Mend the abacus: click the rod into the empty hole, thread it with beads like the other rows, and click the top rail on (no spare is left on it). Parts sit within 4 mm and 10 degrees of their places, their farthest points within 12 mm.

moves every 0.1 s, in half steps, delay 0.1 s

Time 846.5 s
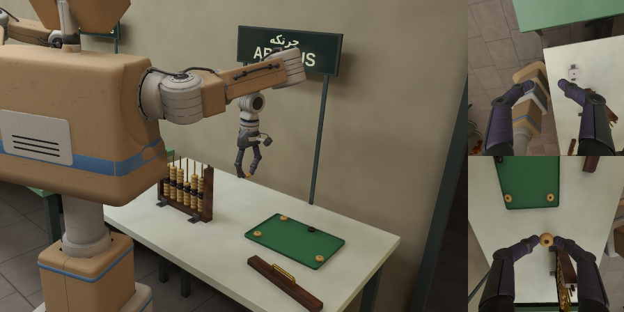C521 R511622552501600500430501429021t500481646i500519646e529531508 L360605592500600500573500569039t500528646i500472647e314519570

R399460544e428466559
R398464546e420472560
R398472546
R396476547
R397486544e403496549
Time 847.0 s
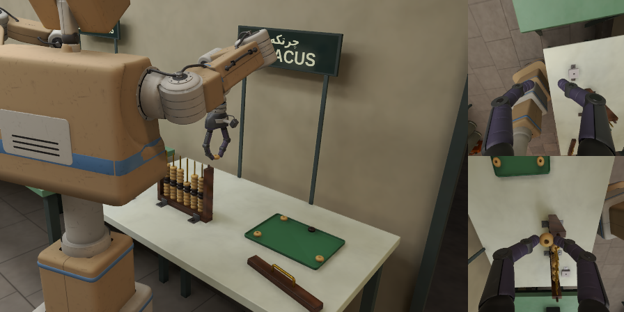C521 R484614564501600500430500429021t500481646i500519646e508525523 L360605592500600500573500569039t500528646i500472647e314519570

R406496541e404496540
R419508534e412506533
R448520521
R476526509
R494516502
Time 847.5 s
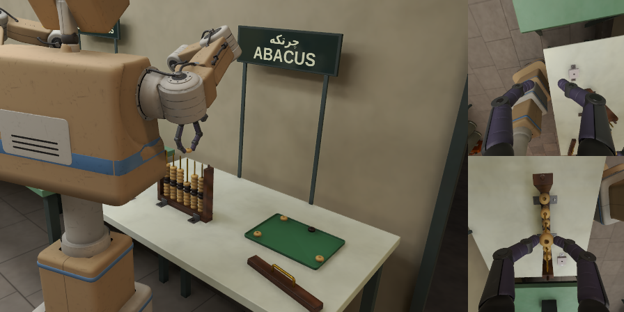C521 R464616574501600499430500429021t500481646i500519646e490527530 L360605592500600500573500569039t500528646i500472647e314519570

R499506498
hold
hold
hold
hold
